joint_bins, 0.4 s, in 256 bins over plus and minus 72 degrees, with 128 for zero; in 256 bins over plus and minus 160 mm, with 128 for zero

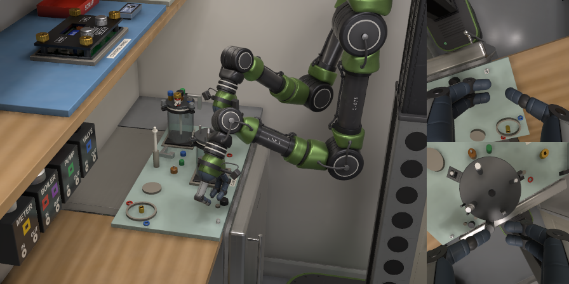R joints -42 18 110 13 -95 161, 432 121 192, -4 -9 -99, -40 -91 10, 21, tips 0 -20 130, 12 18 130, -12 19 130. L joints 13 -5 121 -31 -90 -134, 427 360 106, 0 0 -100, 39 92 0, 21, tips 0 20 129, 12 -18 130, -12 -19 130. Torso joints 699. Base. Camera 124 1795 1117, 18 -85 -49, -98 -21 0

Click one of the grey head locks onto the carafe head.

128 128 129 128 128 128 44 128 128 128 128 128 128 128 128 128 128 128 128 128 128 128 42 128 128 128 128 128 128 128 128 128 128 128 128 128
